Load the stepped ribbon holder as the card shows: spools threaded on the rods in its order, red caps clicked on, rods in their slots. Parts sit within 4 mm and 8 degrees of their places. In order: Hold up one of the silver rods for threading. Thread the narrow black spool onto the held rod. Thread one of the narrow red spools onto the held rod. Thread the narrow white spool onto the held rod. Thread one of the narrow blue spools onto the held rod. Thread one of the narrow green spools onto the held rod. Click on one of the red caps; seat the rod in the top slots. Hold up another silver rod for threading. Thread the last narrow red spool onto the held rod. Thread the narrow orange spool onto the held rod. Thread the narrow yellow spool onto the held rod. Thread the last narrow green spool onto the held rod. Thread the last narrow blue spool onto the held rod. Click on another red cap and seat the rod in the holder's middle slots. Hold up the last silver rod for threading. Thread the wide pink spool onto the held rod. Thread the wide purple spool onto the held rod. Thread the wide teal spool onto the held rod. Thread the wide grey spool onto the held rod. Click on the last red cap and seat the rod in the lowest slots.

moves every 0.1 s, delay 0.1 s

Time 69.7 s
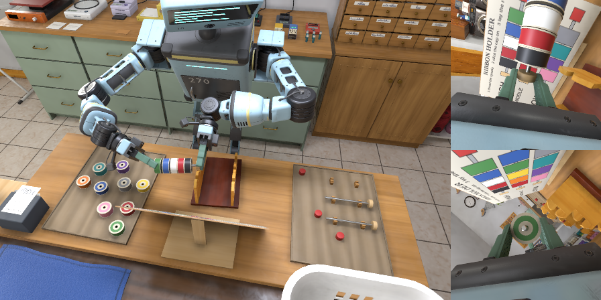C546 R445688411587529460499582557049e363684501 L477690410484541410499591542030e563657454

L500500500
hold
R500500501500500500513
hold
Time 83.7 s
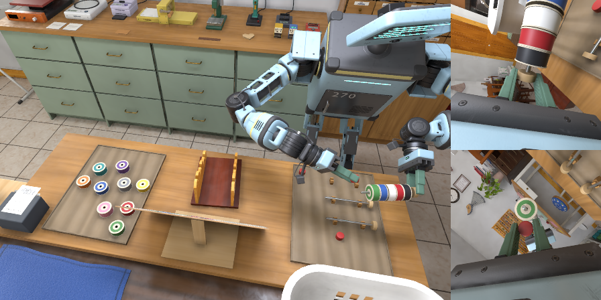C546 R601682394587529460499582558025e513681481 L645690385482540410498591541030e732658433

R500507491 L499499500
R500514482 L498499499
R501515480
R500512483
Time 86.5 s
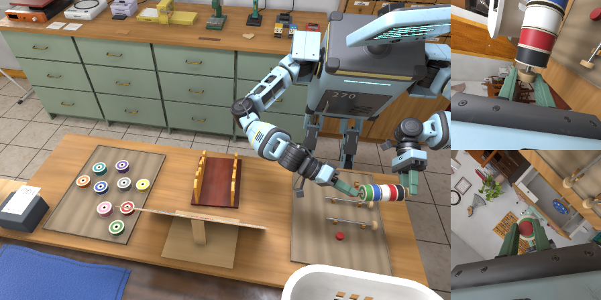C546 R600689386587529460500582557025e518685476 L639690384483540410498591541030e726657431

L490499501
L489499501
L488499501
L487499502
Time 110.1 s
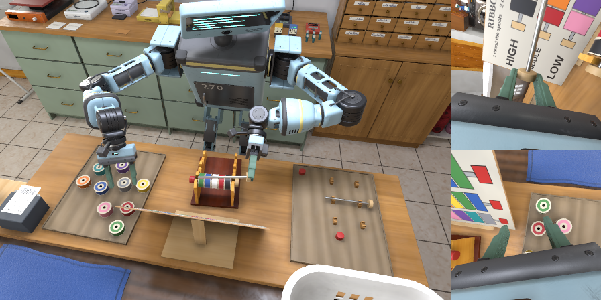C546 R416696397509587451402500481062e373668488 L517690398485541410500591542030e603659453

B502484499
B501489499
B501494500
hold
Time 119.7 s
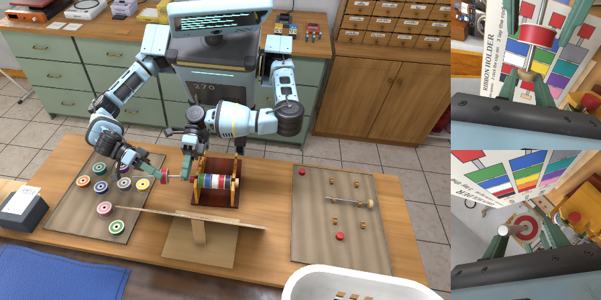C546 R452688400587529460499582557062e373693490 L466690399485541410500591542030e551661441

hold
R489497505 L510500500
R477494511500500502500 L521500500
R465497516498498507500 L531500500
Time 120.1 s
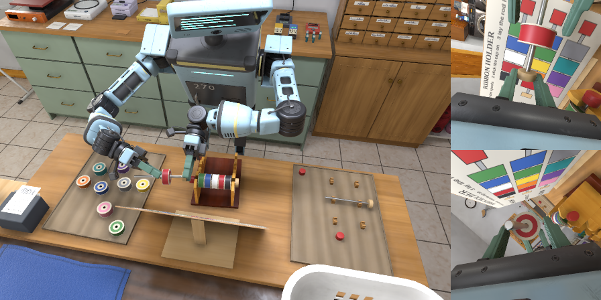C546 R449688401587529460499582557062e372693491 L469690398485541410500591542030e553661441

R457502518495495513500 L536500501
R452510518493492520500 L539501500
R450516517491490526500 L540501500
R449519517491489528500 L540500500e541496510
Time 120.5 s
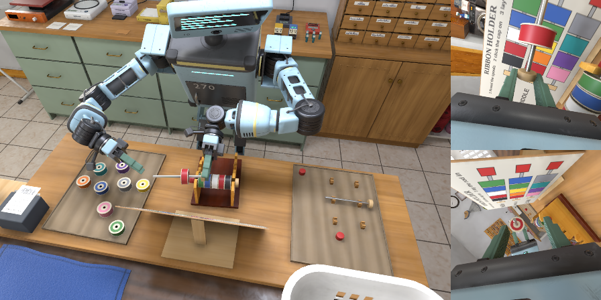C546 R429690409581545464475584549062e363688499 L485690399484541410500591541030e568661442

R449519517491490528500 L540500500e541495513
R449519516491490528500 L539500500500500500500
R448517515490490528500 L536500500
R447519516491490529500 L529502500
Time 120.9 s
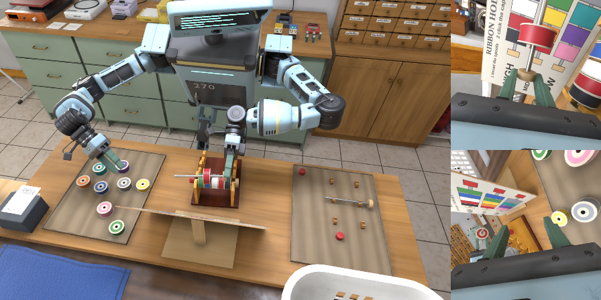C546 R407698415562570466436571529062e356681506 L502690399484541410500591541030e586660448

R447517516491490529500 L520500500
R447517515490489528500 L510499500
R447517515490489528500
R446516515491490528500
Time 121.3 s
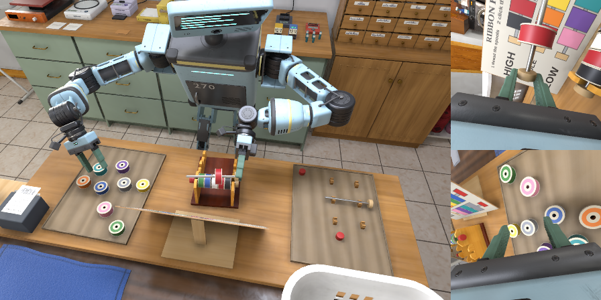C546 R383706422534585461409540507062e350676516 L509690399484541410500591542030e595660453

R448516514491491527500
R458523511492492522500 L500500500
R470531508494494516500
R484530504497497509500
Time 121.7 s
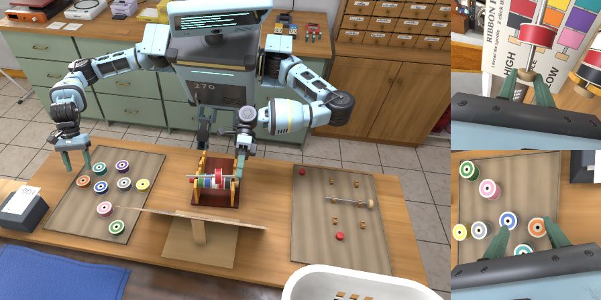C546 R363716427509587452401505491062e346673529 L509690399484541410500591541030e595660453

R495523501
R499512500
R500504500
R500500500
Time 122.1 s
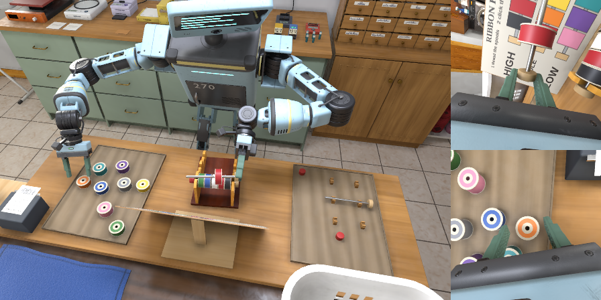C546 R360724427505587450401500490062e346675531 L509690399484541410500591542030e595660453

hold
R500501500
R501507500
R502514500
R501518500
R500519500
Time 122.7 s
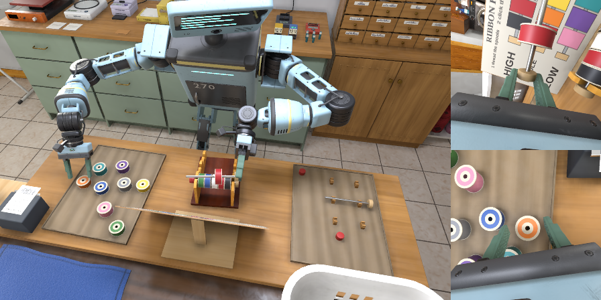C546 R361727427505587450401500490062e346676531 L509690399484541410500591542030e595660453

R500516500
R501513501
R501507500
R500503500
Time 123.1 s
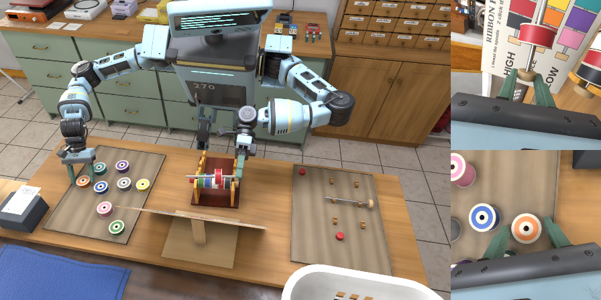C546 R361734427505587450401500490062e347678531 L509690399484541410500591542030e595660453

hold
hold
R500500500500500500460
R500500500500500500460
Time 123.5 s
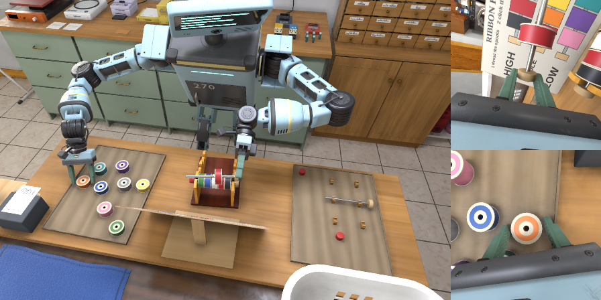C546 R361735427505587450401500490062e347678531 L509690399484541410500591542030e595660453

R500500500500500500460
R500500500500500500490
R500500500500500500490
R500500500500500500490
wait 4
R500487500
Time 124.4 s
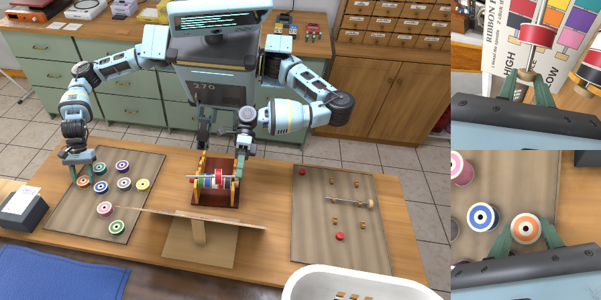C546 R361735427505587450401500490051e347678531 L509690399484541410500591542030e595660453

R503475499501501498500
R515468496503503492500
R529468491505505486500
R541472486507507480500
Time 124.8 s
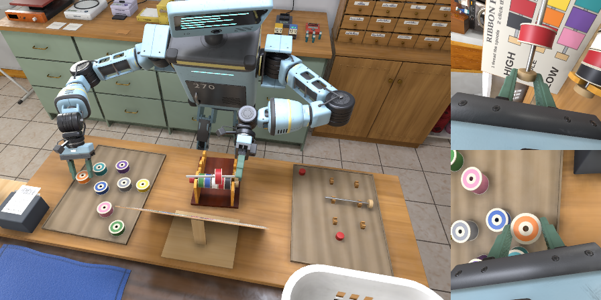C546 R365724426511587452401508493051e347677530 L509690399484541410500591541030e595660453

R549478484509509475500e508504470
R553481483510510473500
R553480483509510473500
R552479483509510473500
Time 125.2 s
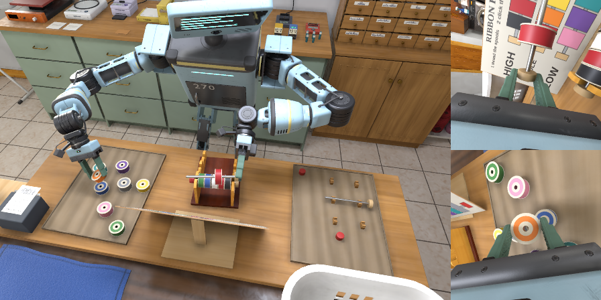C546 R387714420537585462410543510051e350679517 L509690399485541410500591541030e595660453

R551479483509510473500
R551479482509509473500
R551479482509509473500
R551478482509510473500
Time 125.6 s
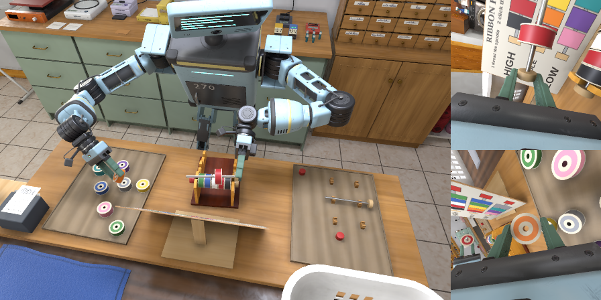C546 R410705412563570467437572530051e357683506 L509690399484541410500591541030e595660453

R550477482509510473500 L498500500
R550477481509510473500 L491500501
R549478481508510474500 L482499501e482497490
R547480483507509477500 L477499501e477496488
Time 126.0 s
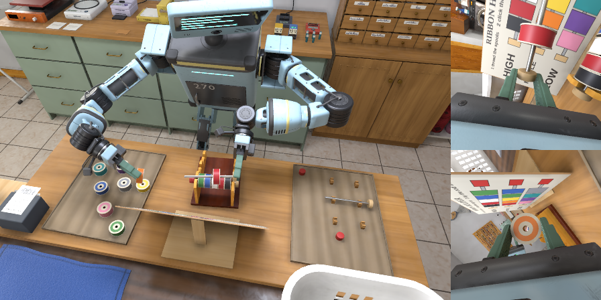C546 R432695405582546464475583549051e365689497 L507690399484541410500591542030e593661452

R544483486506507481500 L478499500
R537489492504504488500 L481499500
R527496497 L485500500
R514499500500501499500 L491500501
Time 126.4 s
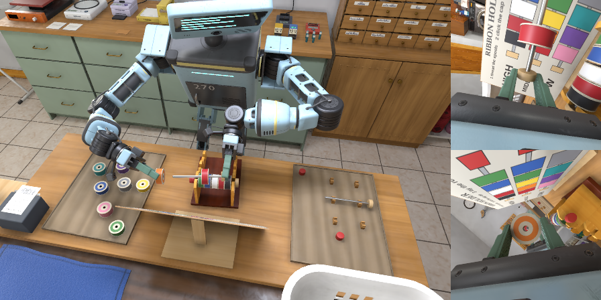C546 R450689400587529460499582558051e372694491 L498690399485541410500591542030e584660447

hold
hold
hold
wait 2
L499499500
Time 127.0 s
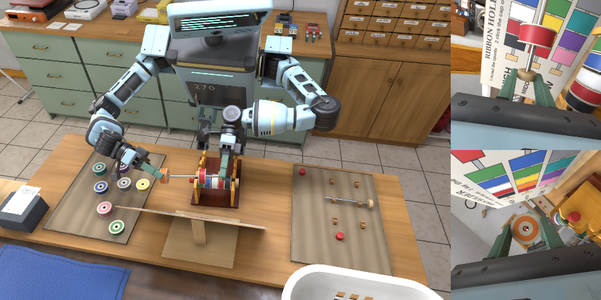C546 R452688400587529460500582558051e373694490 L496690399484541410500591542030e582660446

L498498501
L496498501
L495499501
L495500500
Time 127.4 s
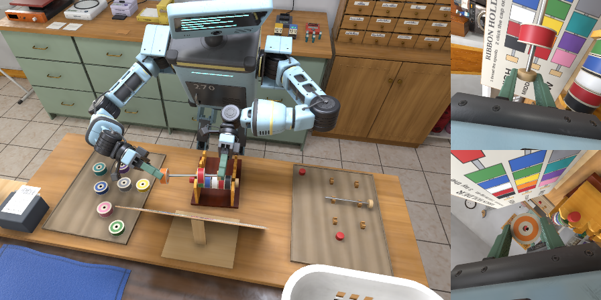C546 R452688400587529460500582558051e373694490 L495690400484541410500591541030e581660446

L495500500
L495500501
L495500501
L496500500
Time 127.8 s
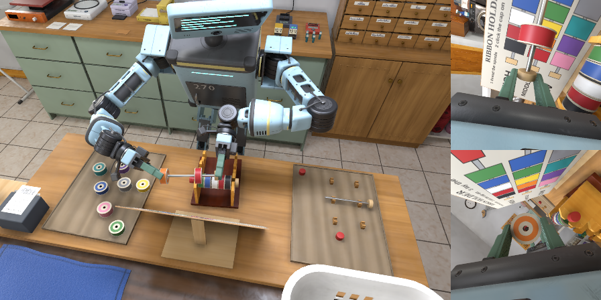C546 R452688400587529460499582558051e373694490 L493690400485541410500591541030e579660445

hold
hold
hold
L488500500
L476500500
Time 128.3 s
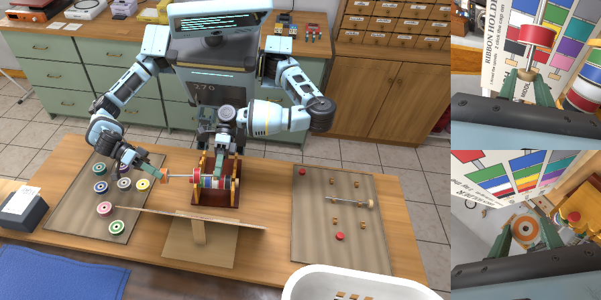C546 R452688400587529460500582558051e373694490 L492690400485541410500591541030e578660445

L467500500
L464500500e465499493
L462500500e462498495
L463500500
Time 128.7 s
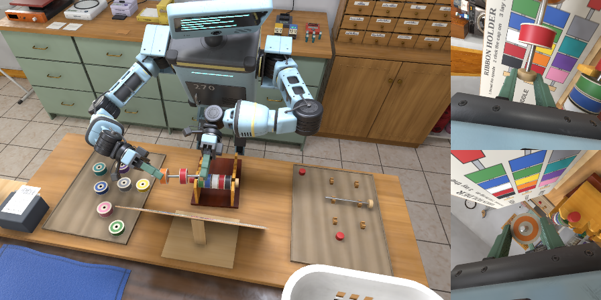C546 R452689400587529460499582558051e373694490 L479690399485541410500591542030e564660442

L469500500
L477500500e479495499
L488499500e488492500
hold
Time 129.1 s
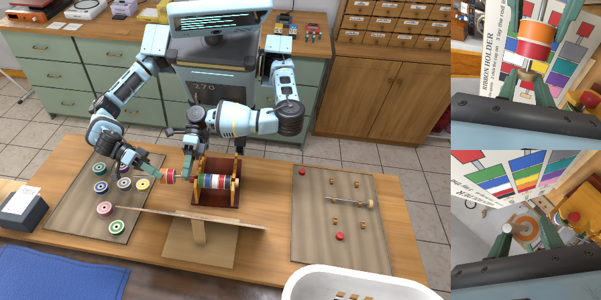C546 R452689400587529460500582558051e374694490 L466690399485541410500591542030e551660441

hold
hold
hold
hold
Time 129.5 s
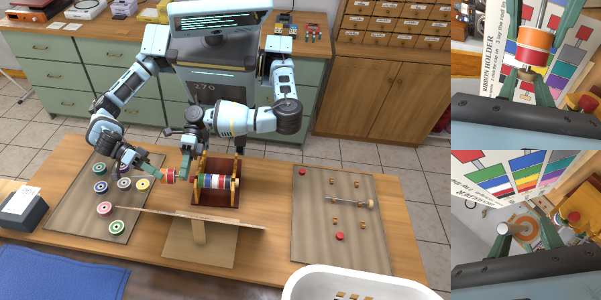C546 R452689400587529460500582558051e374694490 L465690399484541410500591542030e550659441

R500500500500500500511
hold
hold
hold
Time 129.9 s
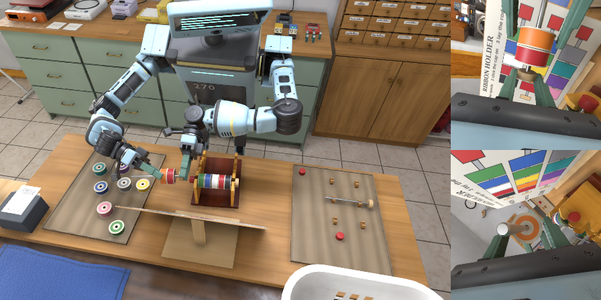C546 R452689400587529460500582558062e374694490 L465690399484541410500591542030e550659441

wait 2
R490496505 L510500500
R479494511499498502500 L522500500
R474497516494494507500 L531500501
R476503518488489512500 L537500500
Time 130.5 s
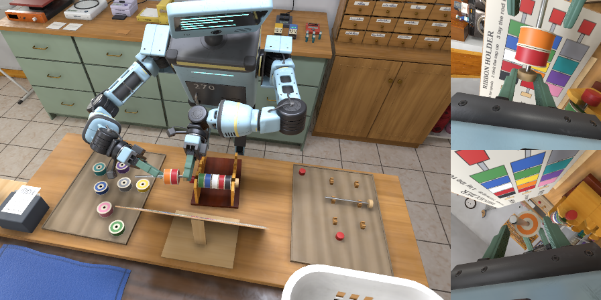C546 R447687402587530460498582557062e371693493 L470690399484541410500591541030e555659441

R481510516485484517500 L540500499
R487514514484482519500 L541500499
R491515512483482520500 L541500500
R491515512483482520500 L541500500e542496513
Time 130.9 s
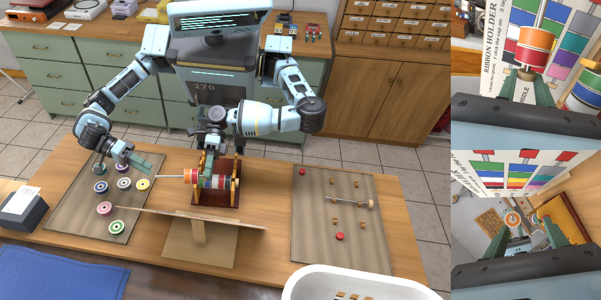C546 R438691409586542471469588535062e367691495 L486690399484541410500591541030e572659443

R490515512483482520500 L540500500
R489515512483482519500 L536500500
R489516512483482519500 L529501500
R489516511482482520500 L521500500
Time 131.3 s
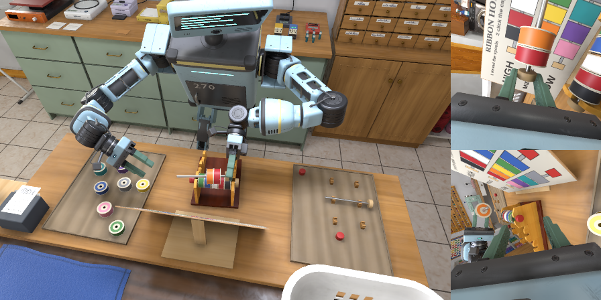C546 R434697414578559480439579498062e366688495 L504690399484541410500591541030e589658450

R488515510482482520500 L511499500
R488514510483482520500
R488515510483482520500
R488514510483482519500
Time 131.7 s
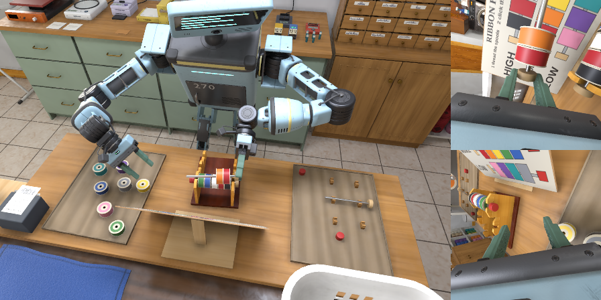C546 R430703418565573481426557465062e364686497 L509690399484541410500591541030e595658453

R488514510483482519500 L500500500
R489515509483483519500
R490524507485485517500
R492532506489488513500
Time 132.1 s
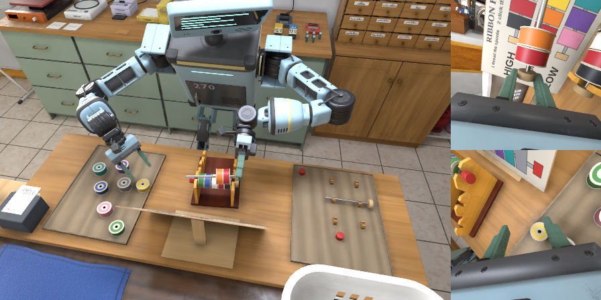C546 R424711423546585474430517431062e360685502 L509690399484541410500591541030e595658453

R496531503494494507500
R498523501
R499513500500500501500
hold
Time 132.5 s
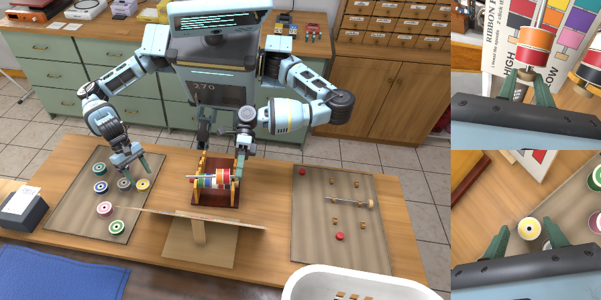C546 R422723424539587469437500422062e359688506 L509690399484541410500591542030e595658453

R501500500500500500500
hold
hold
hold
R499511501
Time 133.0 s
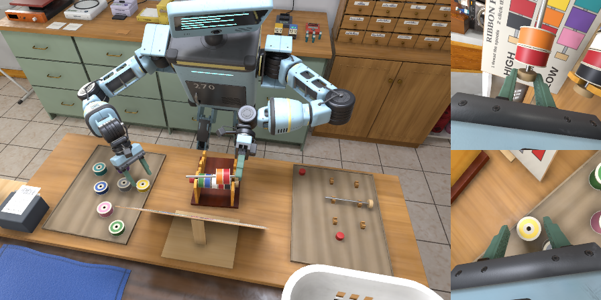C546 R422724424538587469437500422062e359688506 L509690399484541410500591542030e595658453

R498522501
R498524500
R499520500
R500512500
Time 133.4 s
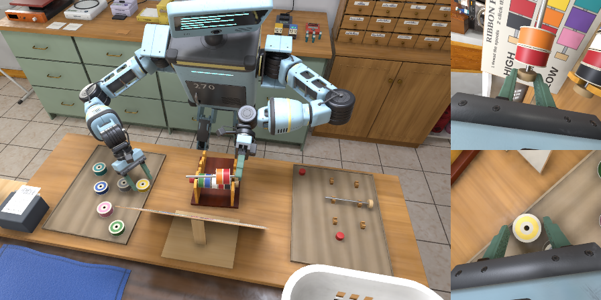C546 R421732424539587469437500422062e359691507 L509690399484541410500591542030e595658453

hold
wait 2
R500500500500500500460
R500500500500500500460
R500500500500500500460
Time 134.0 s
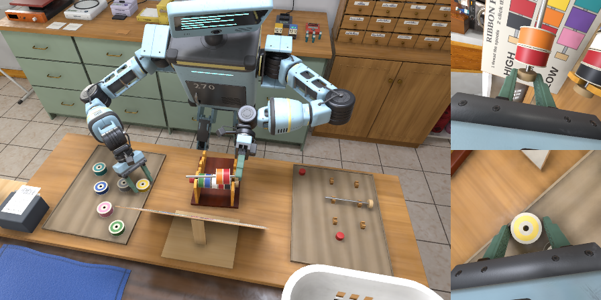C546 R421734424539587469437500422055e360692508 L509690399484541410500591542030e595658453

R500500500500500500490
R500500500500500500490
R500500500500500500490
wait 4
R500489500
R501476500501501499500
R505467498505505495500
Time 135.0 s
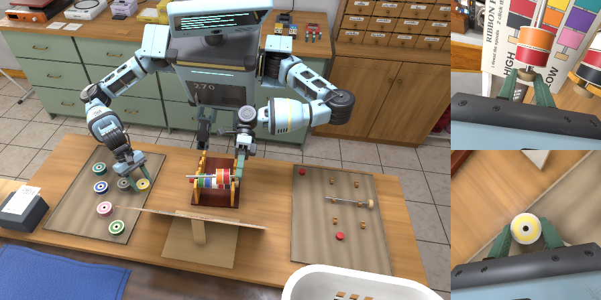C546 R421733424539587469437500422050e359692508 L509690399484541410500591542030e595658453

R509466497509509490500
R513471495512513485500e504493486
R516477494515516482500
R516480494517516482500
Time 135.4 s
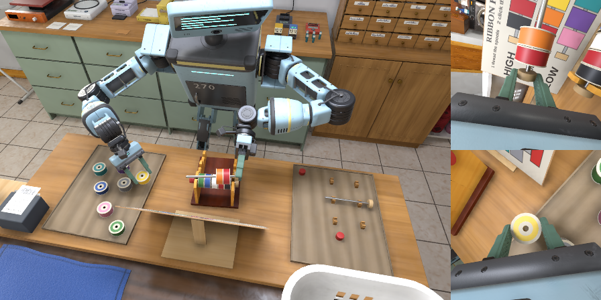C546 R425719423547584474429518432050e360688503 L509690399484541410500591542030e595658453

R516480493516516482500
R516480492516517481500
R517480492516517481500
R516480492516517482500
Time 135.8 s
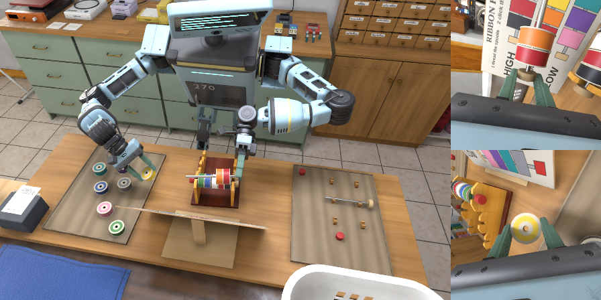C546 R432710420563575481425553461050e364689498 L509690399484541410500591542030e595659453

R516480492516517482500
R516479492516516481500
R516479491516516481500
R515479491516517482500
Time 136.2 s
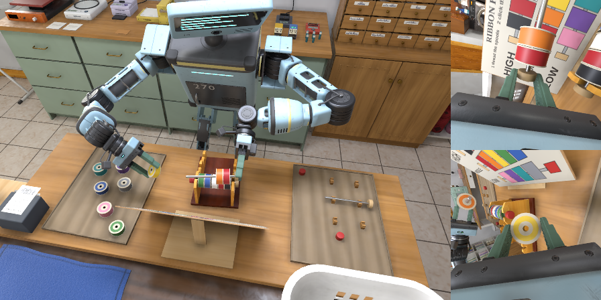C546 R439701417577561481437578495050e366690496 L509690399484541410500591542030e595659453

R515479491516517482500 L498500500
R515479491516517482500 L491500500500501501500e492497496
R514479490516517482500 L483499501
R512480490515516482500 L479499501
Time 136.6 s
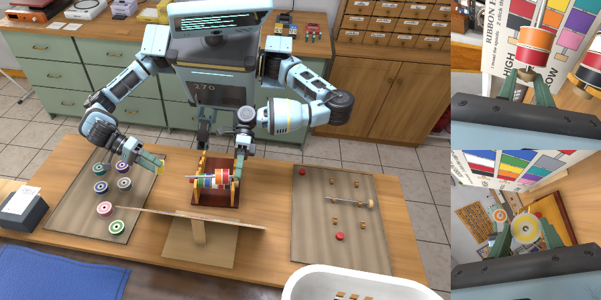C546 R446692413585545473463588530050e368692495 L508690399484541410500591542030e593658452

R511481491514515483500 L479500500
R510485493512512486500 L481500500
R507490496508508490500 L485499501
R503495498504504495500 L491499501
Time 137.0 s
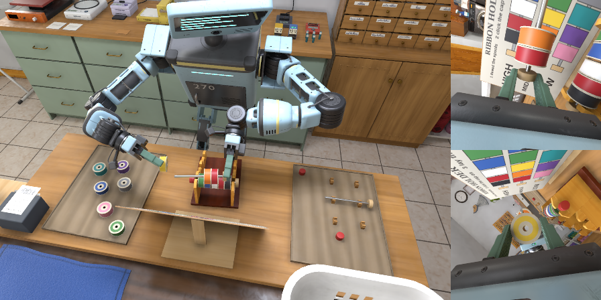C546 R451684409587531462494584554050e369693495 L499690399484541410500591542030e585658448

R501498499
hold
hold
hold
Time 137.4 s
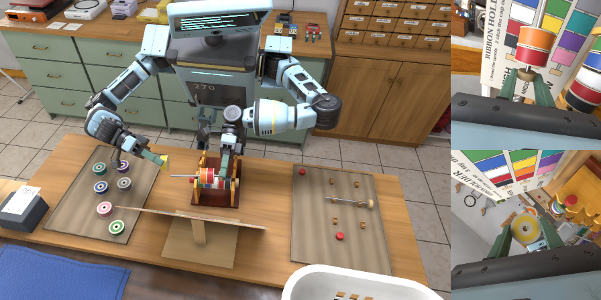C546 R452682409587529460499582557050e369693495 L497690400483541410500591542030e583658447

L500500500
R500504495500501500500 L499500499
R500510486 L498500497
R500514481 L498500496
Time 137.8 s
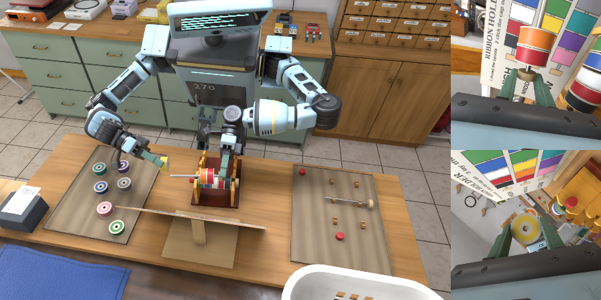C546 R452684407587529460500582557050e369693494 L496690399483541410500591542030e582658447

R499514481
R499510486
R500504494
hold
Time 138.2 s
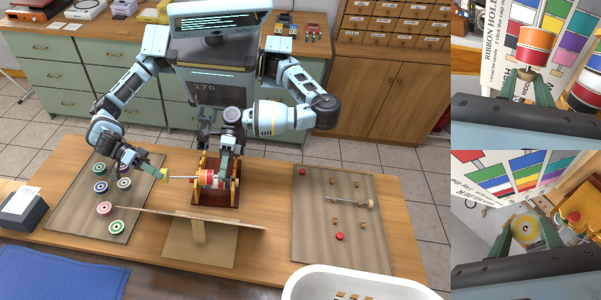C546 R452689400587528460500582557050e374695490 L496690398483541410500591542030e582658446

hold
hold
hold
L498500501
L496500502
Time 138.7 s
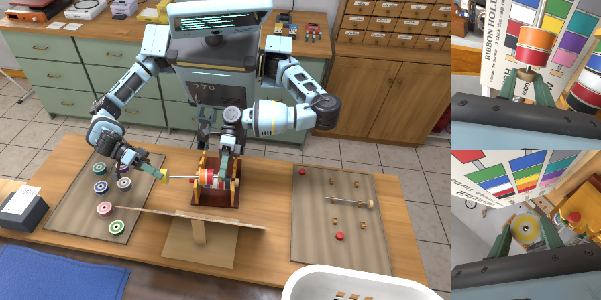C546 R452689400587529460500582557050e374695490 L496690398483541410500591542030e582658447

L495499501
L496499500
L496500500
L496500500
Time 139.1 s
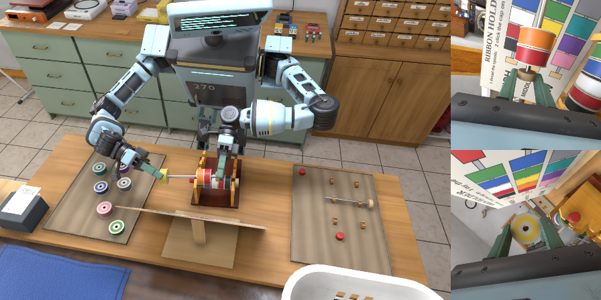C546 R452689400587529460500582557050e374695490 L494690399483541410500591542030e580659446

L495500500
L496500500
hold
hold
